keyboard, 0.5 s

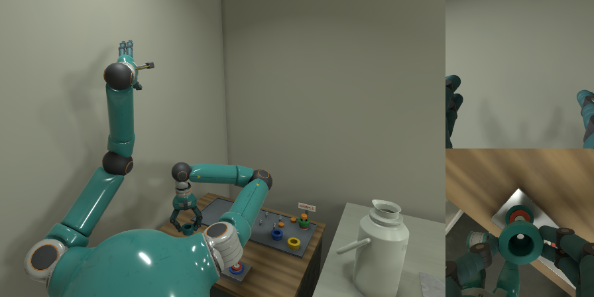R -168 630 907, 0 100 0, 97 0 24, 41, tips 0 -29 145, 12 29 147, -12 29 147. L -308 26 979, -13 -8 99, 11 99 9, 126, tips 0 75 145, 12 -74 147, -12 -74 147. Base. Camera 756, -2 33 94, 100 5 0

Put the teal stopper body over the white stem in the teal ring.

R> a1 f14 s1 x16 thumb 0 12 -7 index 0 -12 -4 middle 0 -11 -5
